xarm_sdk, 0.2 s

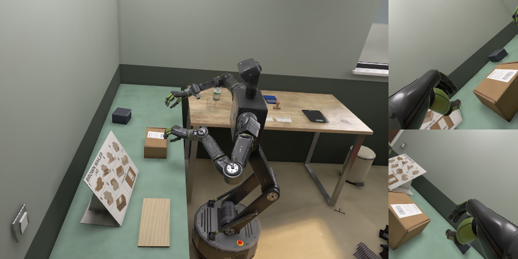R 513 -237 214, 54 31 -79, 67 40 62, 23, tips 15 28 124, 24 66 126, 6 66 125, -10 40 66, -22 39 59. L 469 177 208, 58 -20 -79, -75 25 -62, 21, tips 15 -28 124, 21 -64 125, 4 -64 125, -12 -65 122, -27 -67 109. Base. Camera 357 1644 1130, -1 -87 -50, -100 -4 9
right.set_servo_cartesian([513.4, -236.6, 214.4, 141.7, 0.4, 120.4])
right.set_gripper_position(206)
right.move_thumb(14.6, 27.6, 124.2)
right.move_index(24.0, 65.7, 125.8)
right.move_middle(6.4, 66.1, 125.2)
right.move_ring(-9.8, 40.3, 66.0)
right.move_little(-21.5, 38.7, 59.3)
left.set_servo_cartesian([468.9, 177.1, 207.6, -142.0, 0.1, -108.7])
left.set_gripper_position(185)
left.move_thumb(15.1, -28.5, 124.4)
left.move_index(21.0, -64.4, 125.1)
left.move_middle(4.2, -64.4, 124.9)
left.move_ring(-12.4, -65.3, 121.7)
left.move_little(-27.3, -67.3, 109.0)
base.move(0.0, 0.0, 0.0)

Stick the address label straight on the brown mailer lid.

finish()
